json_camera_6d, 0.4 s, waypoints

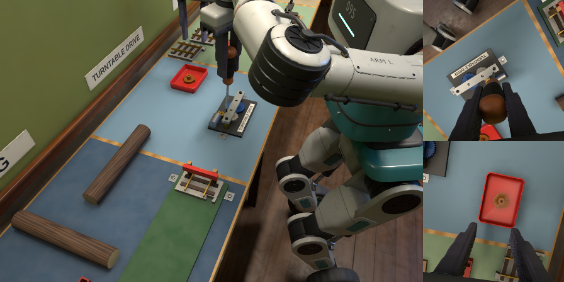R -53 -331 1005, 2 74 67, -94 -21 26, 52. L 40 -175 769, 1 65 76, -72 53 -45, 29. Base. Camera 1455, -2 -68 -73
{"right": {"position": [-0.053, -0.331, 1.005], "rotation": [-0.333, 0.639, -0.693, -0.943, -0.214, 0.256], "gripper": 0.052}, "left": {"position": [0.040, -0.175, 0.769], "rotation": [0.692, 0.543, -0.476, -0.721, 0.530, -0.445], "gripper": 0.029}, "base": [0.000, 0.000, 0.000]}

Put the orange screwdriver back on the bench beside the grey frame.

{"right": {"position": [-0.018, -0.293, 0.914], "rotation": [-0.202, 0.467, -0.861, -0.979, -0.075, 0.189], "gripper": 0.056}, "left": {"position": [0.040, -0.175, 0.754], "rotation": [0.885, 0.420, -0.203, -0.466, 0.807, -0.363], "gripper": 0.000}, "base": [0.000, 0.000, 0.001]}
